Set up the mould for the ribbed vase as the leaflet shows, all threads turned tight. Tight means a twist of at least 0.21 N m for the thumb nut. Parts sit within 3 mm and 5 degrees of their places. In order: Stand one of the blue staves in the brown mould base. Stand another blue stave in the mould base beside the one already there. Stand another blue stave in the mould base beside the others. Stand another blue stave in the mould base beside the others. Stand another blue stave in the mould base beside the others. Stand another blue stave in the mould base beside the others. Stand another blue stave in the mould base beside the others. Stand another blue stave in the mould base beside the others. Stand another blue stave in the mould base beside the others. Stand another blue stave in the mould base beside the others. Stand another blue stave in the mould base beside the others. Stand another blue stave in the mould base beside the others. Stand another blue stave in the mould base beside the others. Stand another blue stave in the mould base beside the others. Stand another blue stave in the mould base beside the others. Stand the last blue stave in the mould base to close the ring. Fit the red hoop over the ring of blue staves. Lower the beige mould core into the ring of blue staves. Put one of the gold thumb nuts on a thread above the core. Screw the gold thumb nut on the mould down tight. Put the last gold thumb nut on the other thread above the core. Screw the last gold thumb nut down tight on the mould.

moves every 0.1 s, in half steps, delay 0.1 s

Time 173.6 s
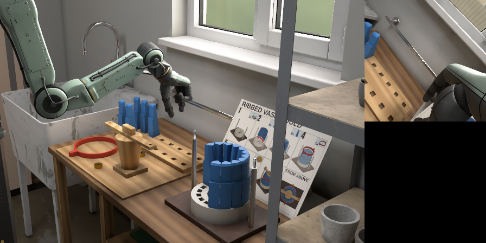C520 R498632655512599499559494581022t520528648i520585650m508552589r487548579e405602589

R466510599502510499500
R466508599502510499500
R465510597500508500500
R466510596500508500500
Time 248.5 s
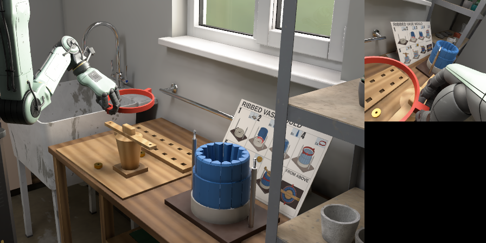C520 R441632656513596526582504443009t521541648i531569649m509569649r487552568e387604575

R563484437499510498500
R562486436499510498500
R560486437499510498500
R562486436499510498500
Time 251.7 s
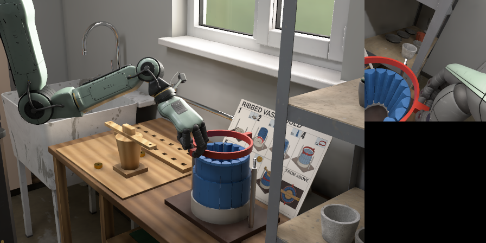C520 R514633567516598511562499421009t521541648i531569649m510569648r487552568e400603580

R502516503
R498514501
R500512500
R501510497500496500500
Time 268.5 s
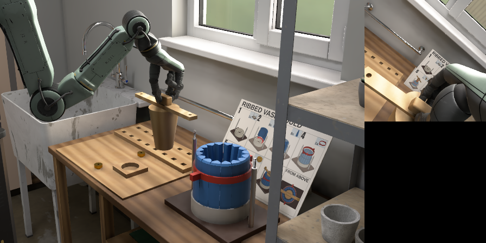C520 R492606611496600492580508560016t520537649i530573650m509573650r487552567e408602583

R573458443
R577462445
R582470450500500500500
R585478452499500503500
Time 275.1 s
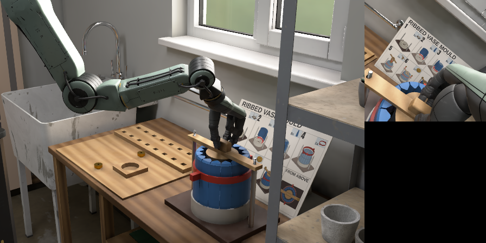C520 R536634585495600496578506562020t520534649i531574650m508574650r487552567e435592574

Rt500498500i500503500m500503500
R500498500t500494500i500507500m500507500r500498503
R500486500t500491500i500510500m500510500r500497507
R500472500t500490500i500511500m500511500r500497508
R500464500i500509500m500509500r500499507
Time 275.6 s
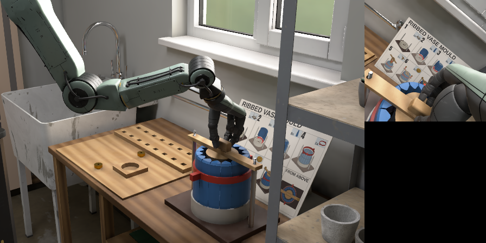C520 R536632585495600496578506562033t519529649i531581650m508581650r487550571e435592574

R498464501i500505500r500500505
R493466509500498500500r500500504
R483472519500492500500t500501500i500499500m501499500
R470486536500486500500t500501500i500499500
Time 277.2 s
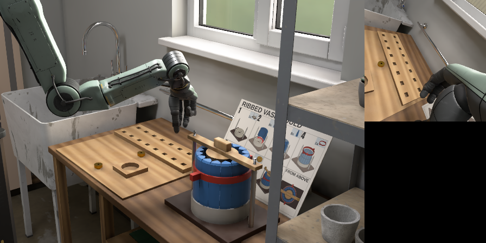C520 R501639632499600496523504597046t519524649i531589650m508589650r487548580e417599586

R445548576503466501500
R445548576503468501500
R445550576504468500500
R444550575504466500500
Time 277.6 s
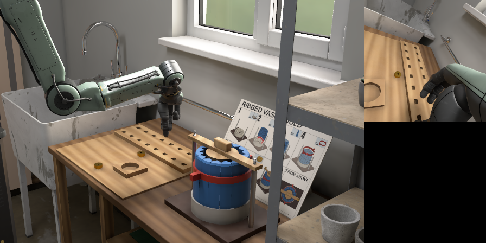C520 R489650650500600497497503600046t519524649i531589650m508589650r487548580e415600590

R446550574503466501500
R447550575503468501500
R448550577504468500500
R448552573503468501500
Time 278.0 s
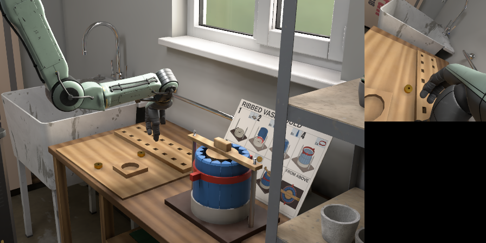C520 R476661667500600498471502596046t519524649i531589650m508589650r487548580e416599596

R452548568503470501500
R460546558503476501500
R471540545503482501500
R481534527503488501500
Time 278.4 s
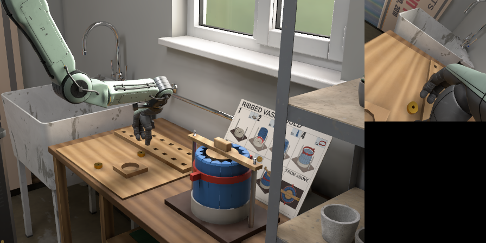C520 R466672682500600499451501587046t519524649i531589650m508589650r487548580e420595606

R490526515503494501500
R496514505
R501502502502500499500
hold
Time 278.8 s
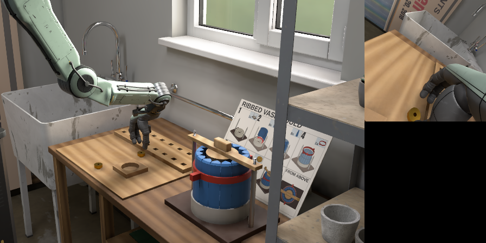C520 R463678686500600500445500584046t519524649i531589650m508589650r487548580e423593610

R500500500
hold
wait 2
R502502499
hold
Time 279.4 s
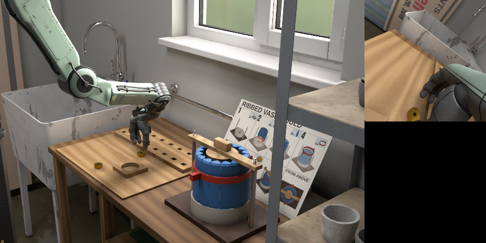C520 R463678686500600501445500584046t519524649i531589650m508589650r487548580e422593610

hold
hold
R498512501
R498526501498498501500t500501500i500498500m500498500
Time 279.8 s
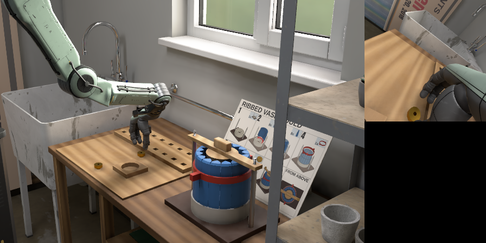C520 R463679686500600501445500584046t519524649i531589650m508589650r487548580e423593610

R500534500t500504500i500495500m500495500
R500536500i500495500m500495500
R500530500t500504500i500495500m500494500
R500522500t500504500i500495500m500495500
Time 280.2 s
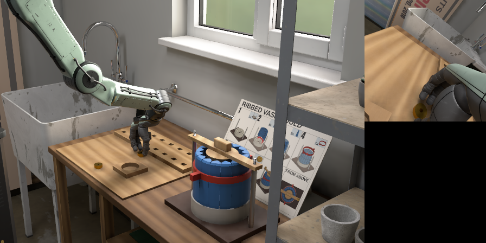C520 R463686686500600500445500583038t520527649i531584650m508584650r487548580e426591613

R500510500t500504500i500495500m500494500
Rt500504500i500495500m500494500
Rt500504500i500495500m500494500
Rt500504500i500495500m500494500
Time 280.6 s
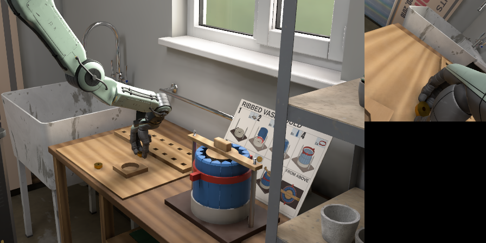C520 R463688686500600500445500583027t520531649i531578650m508577650r487548580e428589614

Rt500499500i500495500m500500499
Rt500503499i500499499m500497498
Rt501511498i499497499m500495498r500500498
Rt501515497i499496499m500493498r500500496
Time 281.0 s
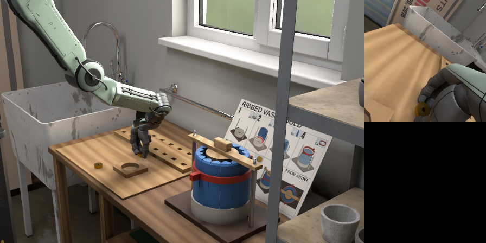C520 R463688686500600500445500583025t520531649i531575650m508575650r487548580e428589614

Rt501513497i499495499m500494498
Ri499494498m500493497r500500496
Rr500500497
R500498500r500500497
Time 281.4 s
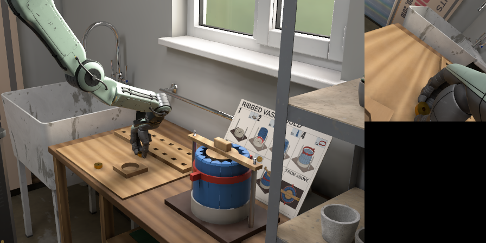C520 R463688686500600500445500583023t520533649i531574650m508575650r487549575e428589614

R500484500r500501497
R500470500
R502462496m499493498r500501497
R508456490500504500500t501513497r500501497
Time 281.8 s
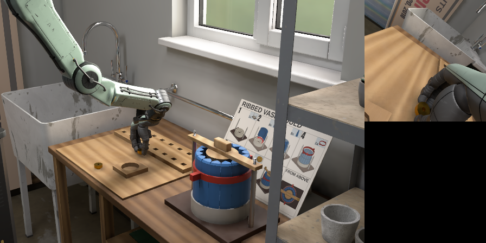C520 R463684686500600500445500583023t520533649i531574650m508575650r487550571e426591612

R521452476500510500500t501515496i499494498m499492497r500501497
R535448461500516500500t501517496i499493498m500491497r500501498
R546444445500522500500r500501499
R555440435498526501500
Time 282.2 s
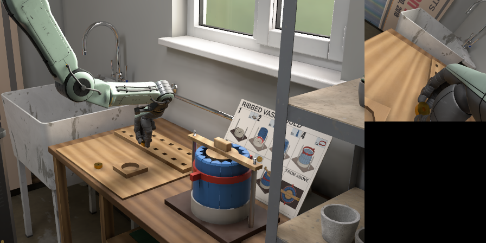C520 R469673679500600500453500588022t520533649i531574650m508575650r487551568e421595606

R558440433498526501500
R560440432497526499500
R561442429497528499500
R562442431500528500500
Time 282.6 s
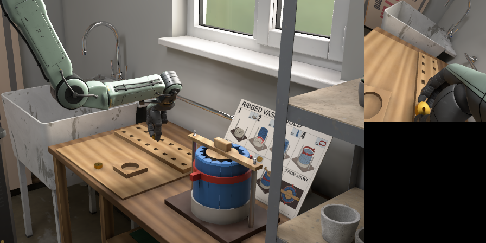C520 R481659664500600500472500596022t520533649i531574650m508575651r487551568e419598597

R561444429500528500500
R561444429498526501500
R563444430498526501500
R563444430497528499500
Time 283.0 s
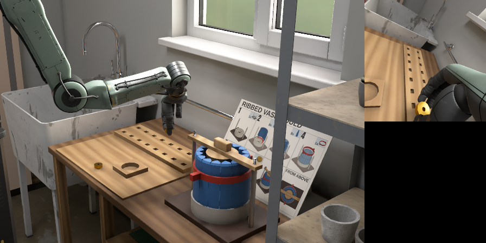C520 R494647648500600500492500600022t520533649i531574650m508575651r487551568e420598591

R562448428497528499500
R563448426498528501500
R562452424498528501500
R561458422498526501500
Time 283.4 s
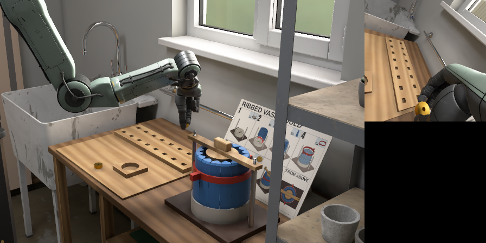C520 R508635632499600500514500599022t520533649i531574650m508575651r487551568e426596587

R564462420499526498500
R563466419499526498500
R561470415499526498500
R560476413500526500500
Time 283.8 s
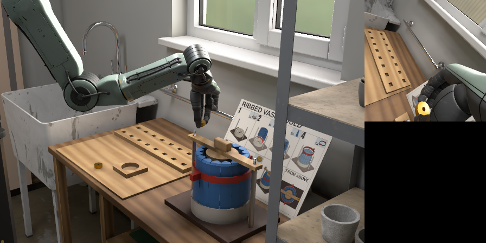C520 R521627614500600500533500594022t520533649i531574650m508575651r487551568e433594582

R560484413500526500500
R560488413499526498500
R559492412497526499500
R561494411497526499500
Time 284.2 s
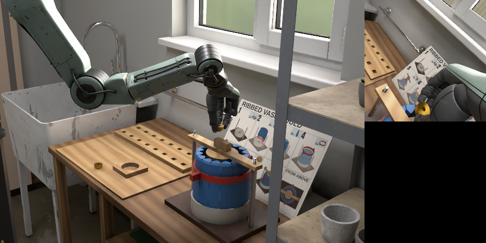C520 R535624594499600500552500586022t520533649i531574650m508575651r487551568e440589575

R561498411499526498500
R559502412501526497500
R558506413499524498500
R556508418499522498500
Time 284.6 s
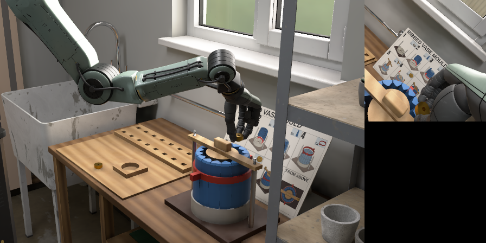C520 R548624574499600501567500574022t520533649i531574650m508575651r487551568e448583567

R549510429499520498500
R540512442499518498500
R528514460499512498500
R516514476499506498500
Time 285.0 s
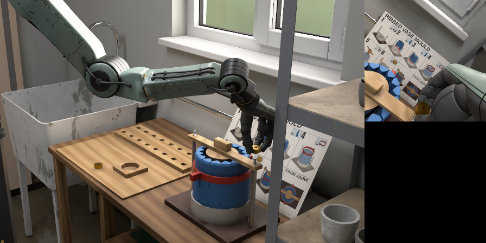C520 R558626559499600501577500563022t520533649i531574650m508575651r487551568e455576560

R507508491
R502502499499502498500
Rt500514496i499494498
Rt500512497i499495499m499492497
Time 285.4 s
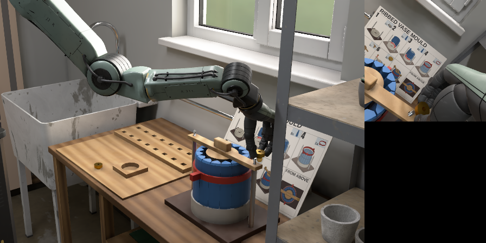C520 R559628557500600501579500562022t520533649i531574650m508575651r487551568e457574559

R498498501499500498500
R495500503498500497500
R490502506495500496500t500512497
R486502508495500496500
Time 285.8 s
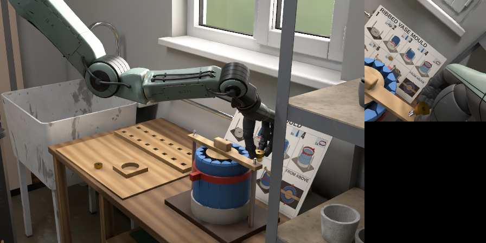C520 R559628557502600500579499562023t520533649i531575650m507575651r487551568e455576559

R486502508
R493504504499500498500
R498506501t500514497
R500506500t500515496i499493498m500491496
